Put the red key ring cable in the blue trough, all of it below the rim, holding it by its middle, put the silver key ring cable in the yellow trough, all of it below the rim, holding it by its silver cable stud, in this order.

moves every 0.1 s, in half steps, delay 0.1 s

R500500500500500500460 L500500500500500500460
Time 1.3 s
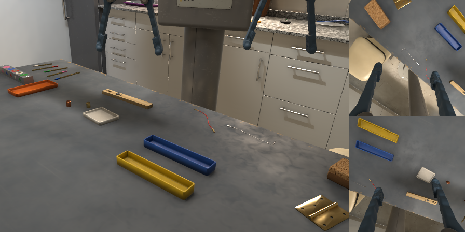C524 R475538430500600500401500511124e406468477 L560532422500600500401500510124e639481445

R516512500503506497460 L491512506498498500460
R540530502511516493460 L479530516496494499460
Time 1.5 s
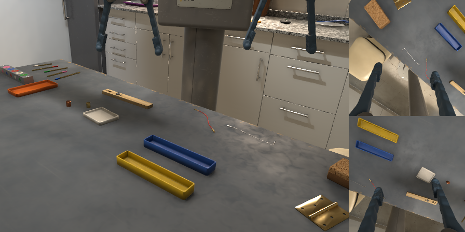C524 R475538430500600500401500511124e406468477 L560532422500600500401500510124e639481445

R565550502515526488460 L465552525496492499460
R577560503519532487460 L455566532494490500460
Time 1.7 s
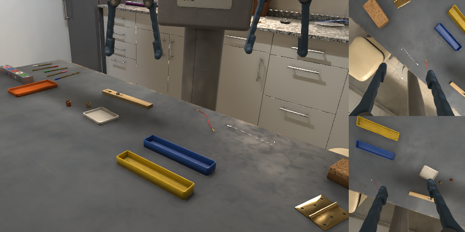C524 R479541431502600503401502516089e408469475 L558534423500600499400500508089e638482444

R583564503521534486460 L447574536492488500460
R586566505523536486460 L446578541492488500460
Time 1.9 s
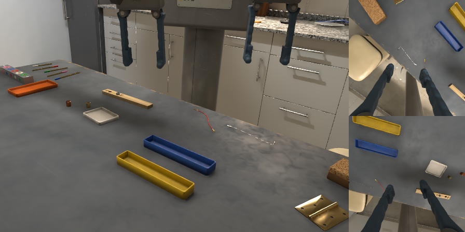C524 R486546431507599509403504526054e411474471 L554540426501600497400501505055e636485443

R586566505524536488460 L444578541492486500478
R586566505526534487473 L446578541492486500500
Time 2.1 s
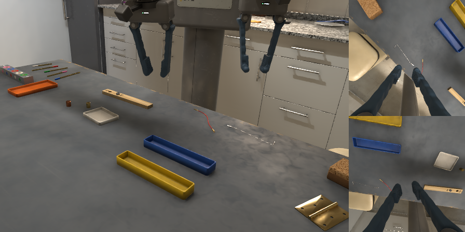C524 R493552431512598515407506536020e415479467 L549547429501600494400502502023e632489440

R587566502526534489500 L444578541492488500500e445558477
R587566502526534489500 L444580541490488501500e441562480
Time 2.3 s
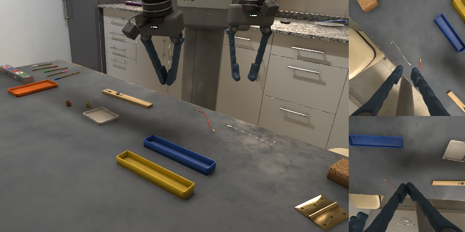C524 R501557431517596521411505546000e419485464 L544554433502600492400502497022e628493438

R585566503527534491500 L444580541490488501500
R586566505527534491500 L444578541490486502500
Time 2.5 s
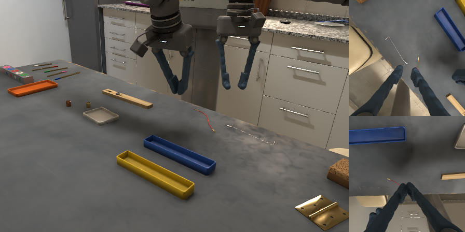C524 R508563432521594527416503555000e424491461 L540561436503599489400502494022e622498436

R586564505527534493500 L446578539492488502500
R586564505530532494500 L446576539492488502500e430530485
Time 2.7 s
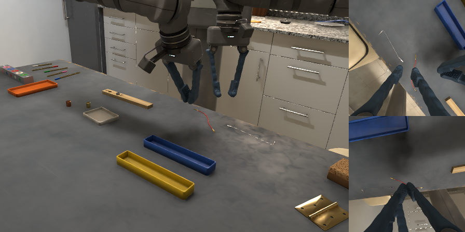C524 R516569432526591533422500563000e429498459 L535567439503599486401502489022e617503435

R581560502528530495500 L451568535492490502500e432512484
R571554502526526495500 L460556531492490502500e439498487
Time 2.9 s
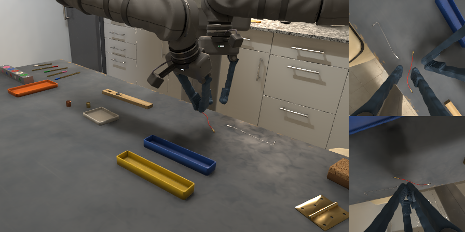C524 R523574433531587538429495570000e435504457 L530574443503599484401501486022e611507433

R550538502518518497500 L474538519e459496492
R529522501 L486520510
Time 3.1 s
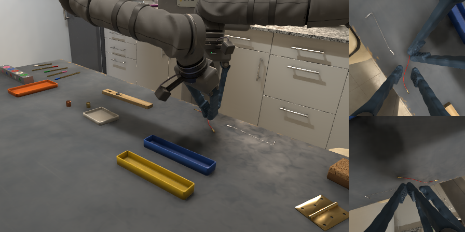C524 R529579433535584542434490574000e440509456 L527579445504598482401501483022e605506432

R510508499502504500500
hold
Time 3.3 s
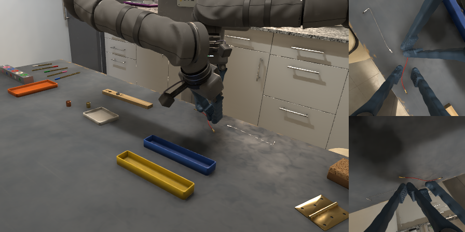C524 R531580433536582544436488575000e444512456 L526580446504598481402500482022e602506431

hold
hold
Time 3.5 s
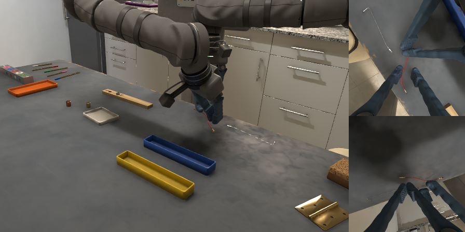C524 R531580433536583544436488576000e444512456 L526580446503598482402500482022e602506431

R500510500
R498522500
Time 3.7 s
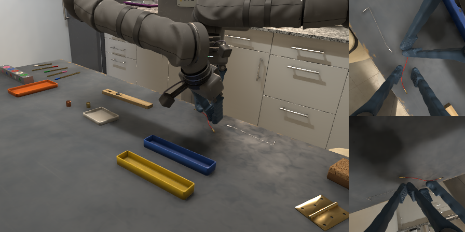C524 R531580433536583543436488576000e443512456 L526580446503598482402500482022e602506432

R498528500
R498524500
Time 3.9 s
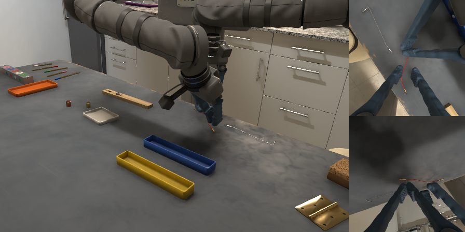C524 R531583433536583543436488576000e444513456 L526580446503598482402500482022e602506432

R500520500
R500516500
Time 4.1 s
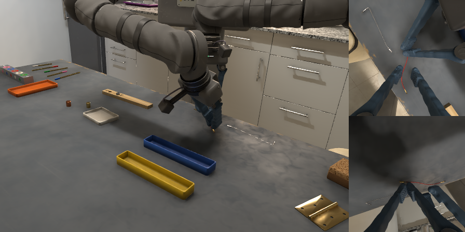C524 R531584433536583543436488576000e444514456 L526580446503598482402500482022e602506432

R498512500
R496508499
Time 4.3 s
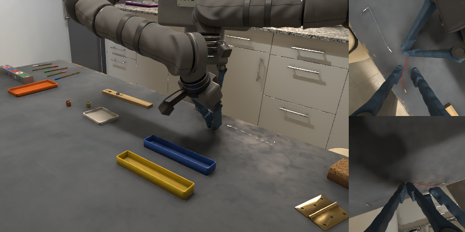C524 R531585433536583543436488576000e444515456 L526580446503598482402500482022e602506432

R494508500
R491508498
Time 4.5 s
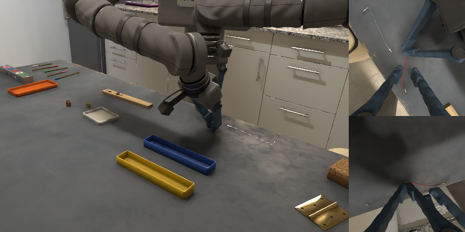C524 R531585433536583543436489576000e444515457 L526580446503598482402500482022e602506432

R491508498 L500500500
R493508498
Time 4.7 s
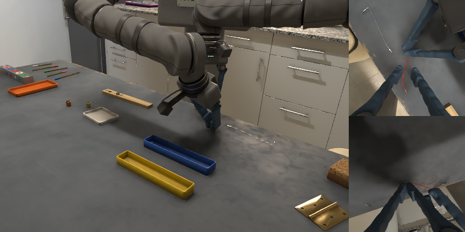C524 R530585433536583543436489576000e444515457 L526580446503598482402500482022e602506432

R496508499
hold
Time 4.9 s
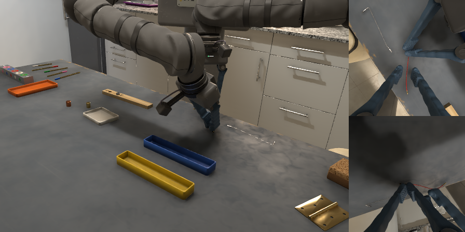C524 R530585433536582543436488576000e443515457 L526580446503598482402500482022e602506432

hold
hold
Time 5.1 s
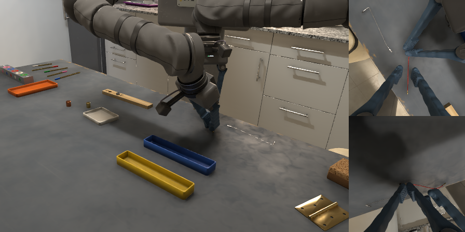C524 R530585433536583543436488576000e443515457 L526580446503598482402500482022e602506432

hold
L496512501500486500500e487500497
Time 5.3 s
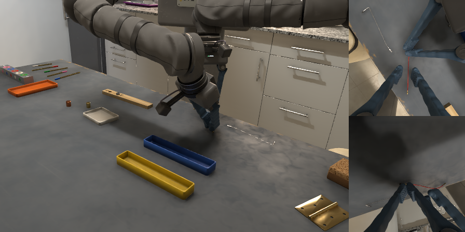C524 R530585433536583543436488576000e443515457 L526580446503598482402500482022e602506432

L492524500500476500500e479500497
L492532500500476500500e476502496
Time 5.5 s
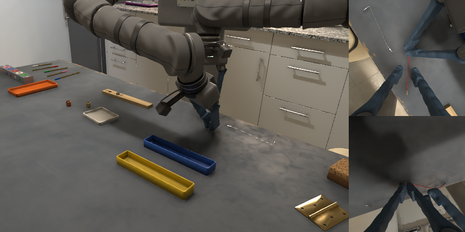C524 R530585433536583543436488576000e443514457 L526581446504598482402500479022e602506431

L496532499500484500500e483502498
L498522500
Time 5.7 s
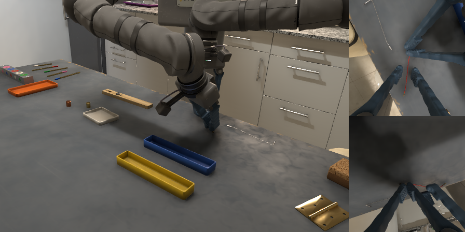C524 R529585433536583543436488576000e443514457 L525584446505598482404500472022e600506431

hold
hold
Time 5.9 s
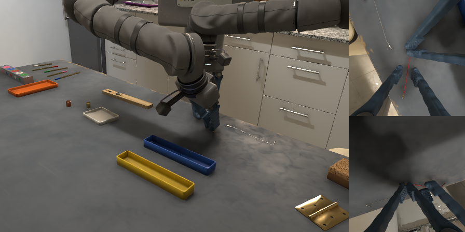C524 R530585433536583543436488576000e443514457 L525586446506598482405500470022e599506431

L500500500500500500478
hold
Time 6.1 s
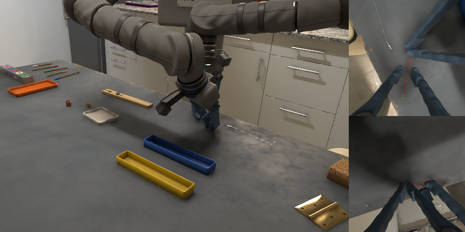C524 R530585432536583543436488576000e443514457 L525586446506598482405500470022e599507431

hold
hold
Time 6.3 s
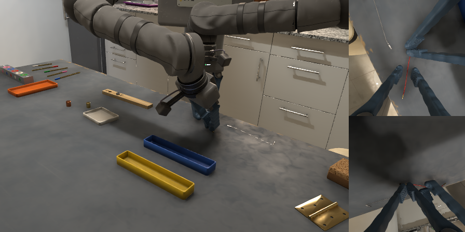C524 R530585432536583543436489576000e443514457 L525586446506598482405500470020e599507431

hold
hold
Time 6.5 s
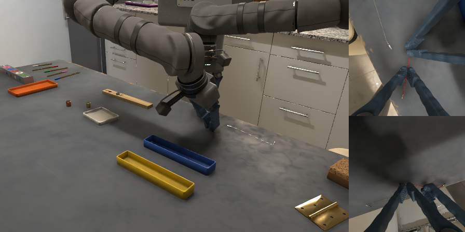C524 R530585432536583543436489576000e443514457 L525586446506598482405500470000e599506431

R498504500
R500486498
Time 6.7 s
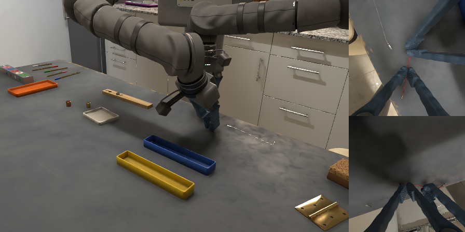C524 R530585432536583543436489576000e443514457 L525586446506598482405500470000e599506431

R500462494 L500498500
R508438473 L500484500
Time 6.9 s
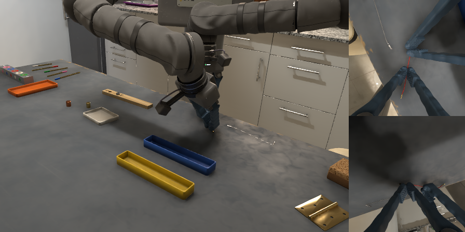C524 R529585432536583543436488576000e443514457 L525586446506598482405500470000e599506431

R510426452 L500466500
R515428438 L500454498
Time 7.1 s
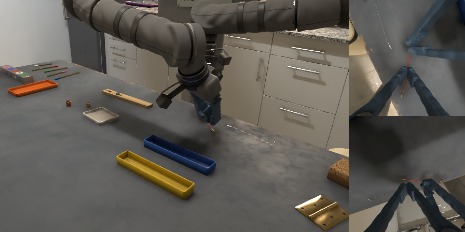C524 R530579430536583543436488576000e443512456 L525585446506598482405500470000e599506431

R515436438 L500452500
R509458456 L500466500
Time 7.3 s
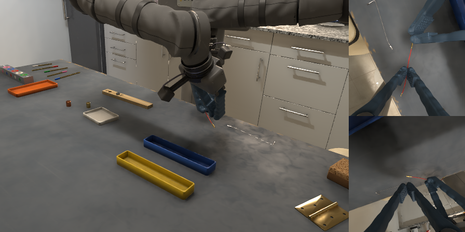C524 R531573425536583543436488576000e447507454 L525581446506598482405500470000e599503430

hold
hold
